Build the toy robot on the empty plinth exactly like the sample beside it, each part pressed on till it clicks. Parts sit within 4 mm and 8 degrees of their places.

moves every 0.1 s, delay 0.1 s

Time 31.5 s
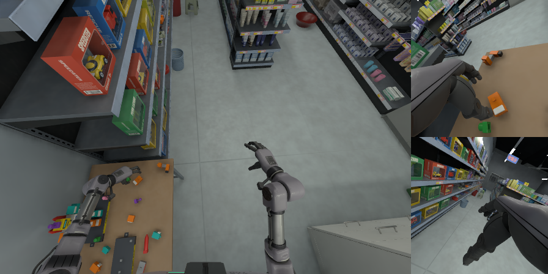C566 R554662293471590531493465593096t515488623i526605624m505606625r484606622l460602603e562650178 L385725278502600501436501423071t515496624i524410625m505410625r489460567l473463560e391634197 E500566

L499510499
L500503500
hold
hold
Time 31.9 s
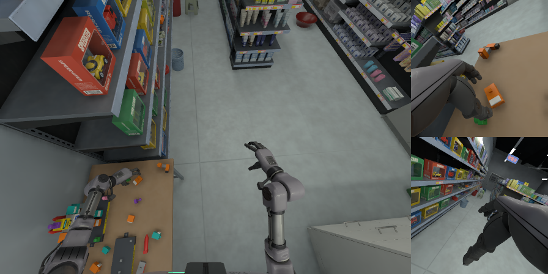C566 R554662293471590531493465593096t515488623i526605624m505606625r484606622l460602603e562650178 L383730277500600500435500424071t515496624i524410625m505410625r489460567l473463560e393636200 E500566

hold
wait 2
L504513497
L508525494t500497500i500502500m500502500
L509528494t500494500i499506500m500505500
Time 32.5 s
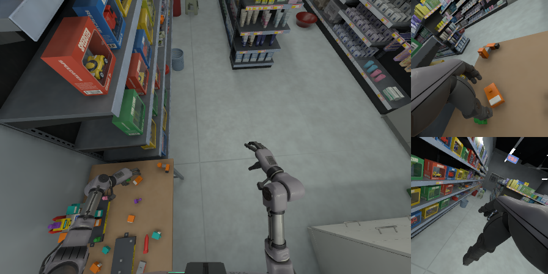C566 R554662293471590531493465593096t515488623i526605624m505606625r484606622l460602603e562650178 L384734276500600500435500424071t515496624i524410625m505410625r489460567l473463560e396638202 E500566

L504520497t500494500m500505500
L499510500t500494500i499506500m500505500
Lt500495500i499505500m500505500
L500500500t500496500i500505500m500505500
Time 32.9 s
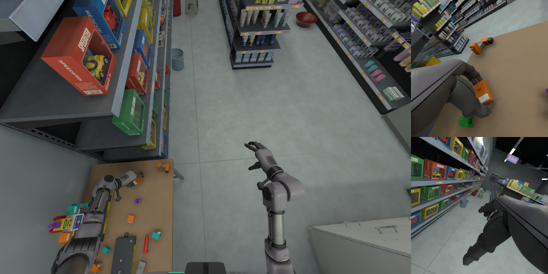C566 R554662293471590531493465593096t515488623i526605624m505606625r484606622l460602603e562650178 L385741275500600500435500424059t515490624i524416625m505415625r489460567l473463560e399640206 E500566

Lt500496500i500505500m500505500
Lt500501500i500499500m500505500
Lt500496500i500501500m500501500r500500499l500500499
Lt500490499i500504500m500503499r500500497l500500498
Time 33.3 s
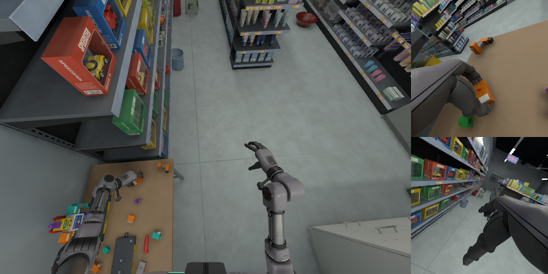C566 R554662293471590531493465593096t515488623i526605624m505606625r484606622l460602603e562650178 L385741275500600500435500424054t515489624i524419625m505420626r489460567l473463560e399640206 E500566

L500498500t501483498i499507499m500505498l500500497
L500490500t501485498r500500497
L501481500498498500500t501485498i499508499m500508498r500500497l500500497
L505478499492493500500m500508499r500500497
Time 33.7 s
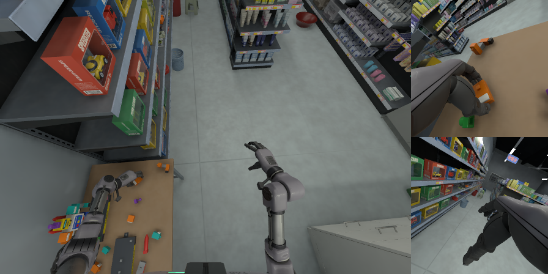C566 R554662293471590531493465593096t515488623i526605624m505606625r484606622l460602603e562650178 L385738275500600500435500424051t515486624i523420625m505420625r489460563l473463557e397639202 E500566

L510480501486486500500r500500497l500500498
L512484504485479502500r500500497l500500498
L510485507485475504500
L507485509488473505500r500499497l500499498
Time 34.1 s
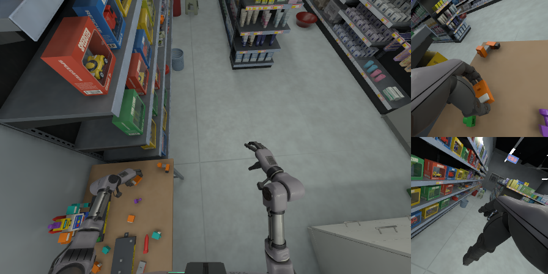C566 R554662293471590531493465593096t515488623i526605624m505606625r484606622l460602603e562650178 L389730275500598482454484413051t515486624i523420625m505420625r489460559l473463554e400641197 E500566

L504482512491472506500
L503480513495472507500
L501480514498473507500r500499499l500499499
L500487509500483505500
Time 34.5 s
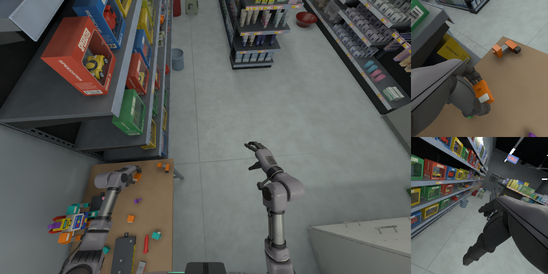C566 R554662293471590531493465593096t515488623i526605624m505606625r484606622l460602603e562650178 L391722279502596471493471404051t515486624i523420625m505420625r488459557l473462553e405644196 E500566

L500495504500493502500
Lr500499500l500499499
hold
hold
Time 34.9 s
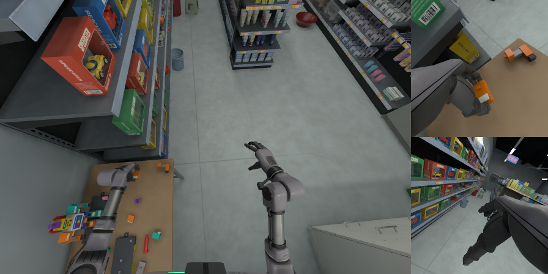C566 R554662293471590531493465593096t515488623i526605624m505606625r484606622l460602603e562650178 L391720281502596471504471404051t515486624i523420625m505420625r488457556l472460551e406644196 E500566

B498499505
B495497515
B490495526
B486494537
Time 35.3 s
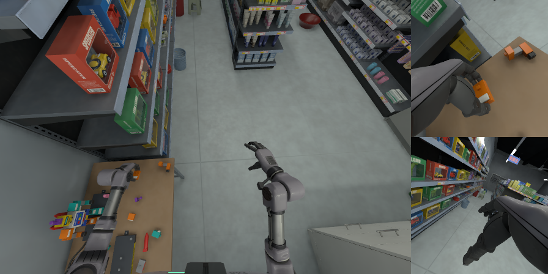C566 R554662293471590531493465593096t515488623i526605624m505606625r484606622l460602603e562650178 L391720281502596471504471404051t515486624i523420625m505420625r488457556l472460551e406644196 E500566

B483492547
B480490557
B477488564
B475487570
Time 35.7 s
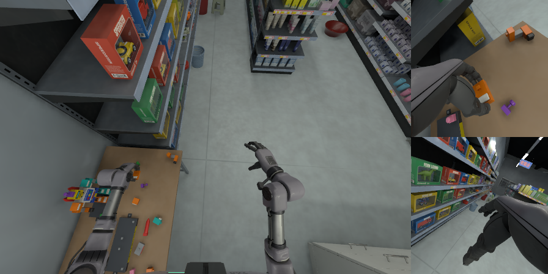C566 R554662293471590531493465594096t515488623i526605624m505606625r484606622l460602603e562650178 L391720281502596471504471404051t515486624i523420625m505420625r488457556l472460551e406644196 E500566

B473486575
B471485579
B471484581
B471484583
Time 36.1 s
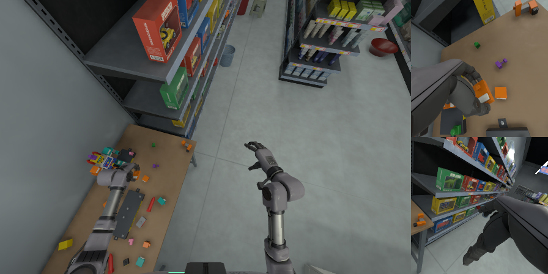C566 R554662293471591531493465594096t515488623i526605624m505606625r484606622l460602603e562650179 L391720281502596471504471404051t515486624i523420625m505420625r488457556l472460551e406644196 E500566

B470484584
B471485579
B473486576
B474486573
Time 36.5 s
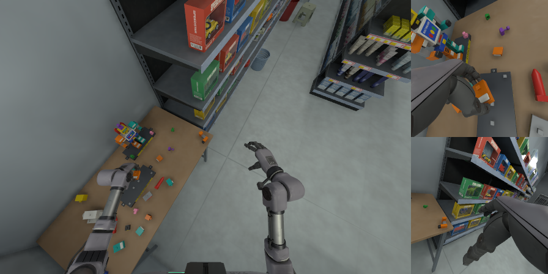C566 R554662293471591531493465594096t515488623i526605624m505606625r484606622l460602603e561650179 L391720281502596471504471404051t515486624i523420625m505420625r488457556l472460551e406644196 E500566

B477488565
B479489557
B482491550
B486493538
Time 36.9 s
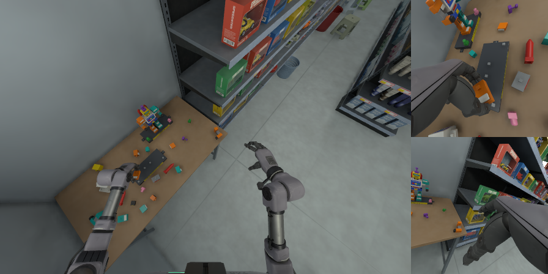C566 R554662293471591531493465594096t515488623i526605624m505606625r484606622l460602603e562650179 L391720281502596471504471404051t515486624i523420625m505420625r488457556l472460551e406644196 E500566

Lt502485498 B490495529
B494497517
B498499507
hold
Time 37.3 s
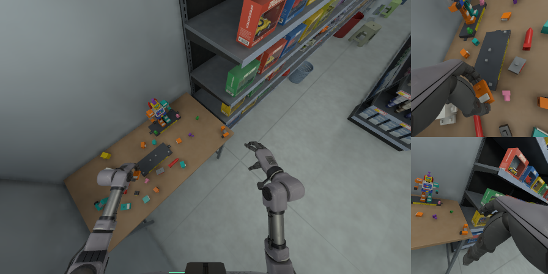C566 R554662293471590531493465594096t515488623i526605624m505606625r484606622l460602603e561650179 L391720281502596471504471404051t516486624i523420625m505420625r488457556l472460551e406644196 E500566

hold
hold
hold
L507503515504488502500
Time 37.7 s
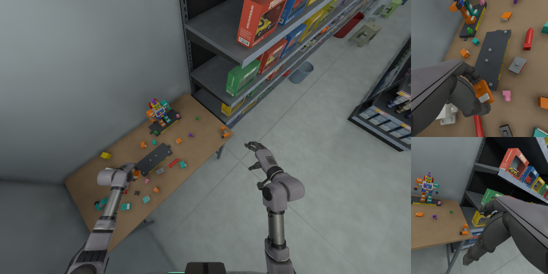C566 R554662293471590531493465593096t515488623i526605624m505606625r484606622l460602603e562650178 L391720281502596471504471404051t516486624i523420625m505420625r488457556l472460551e406644196 E500566

L515506530509476504500
L521507537512470505500
L520507537512469506500
L519508537512469506500
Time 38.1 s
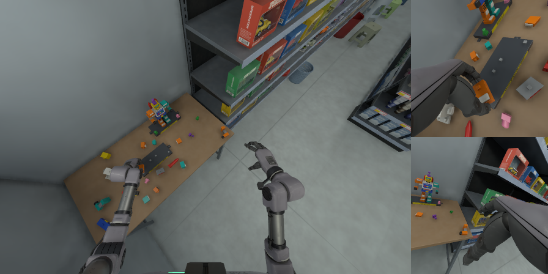C566 R554662293471590531493465593096t515488623i526605624m505606625r484606622l460602603e562650178 L397723295504599486541486410051t516486624i523420625m505420625r488457556l472460551e422650203 E500566

L519509536511472506500
L516514529509477505500
L511518519506485503500
L506517508503493501500
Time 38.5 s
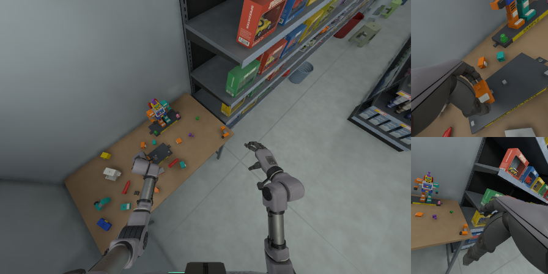C566 R554662293471590532493465593096t515488623i526605624m505606625r484606622l460602603e561650178 L403728306501600498567498426051t516486624i523420625m505420625r488457556l472460551e434652212 E500566

L503512503
L501506501
L500502500501500500500
hold
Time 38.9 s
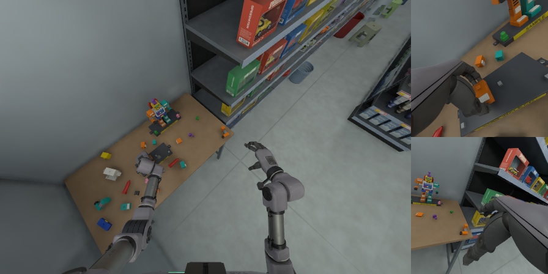C566 R554662293471590531493465593096t515488623i526605624m505606625r484606622l460602603e562650178 L404732308500600500570500428051t516486624i523420625m505420625r488457556l472460551e436652217 E500566

hold
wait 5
L500503499499501500500
L500505498t500485498
L500505498
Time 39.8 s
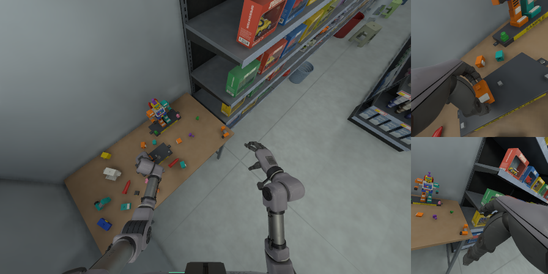C566 R554662293471590531493465593096t515488623i526605624m505606625r484606622l460602603e562650178 L404733308500600500569500428051t516486624i523420625m505420625r488457556l472460551e436652217 E500566

L500503499500501499500
L500503500
L500503500500500500500
L501504500
